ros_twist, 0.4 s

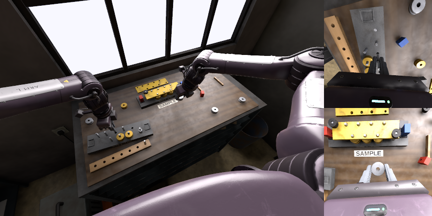R 577 -290 113, 34 7 -94, 19 -98 0, 38. L 512 104 93, 0 0 -100, 98 -18 0, 8. Base. Camera 129 -25 660, 58 -20 -79, -32 -95 0

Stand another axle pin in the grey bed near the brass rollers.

right_twist: {linear: {x: 0.000, y: 0.000, z: 0.000}, angular: {x: 0.00, y: 0.00, z: 0.00}}
right_gripper: {position: 0.000}
left_twist: {linear: {x: 0.000, y: 0.000, z: -0.006}, angular: {x: 0.00, y: 0.00, z: 0.00}}
left_gripper: {position: 0.000}
cmd_vel: {linear: {x: 0.000, y: 0.000}, angular: {z: 0.000}}
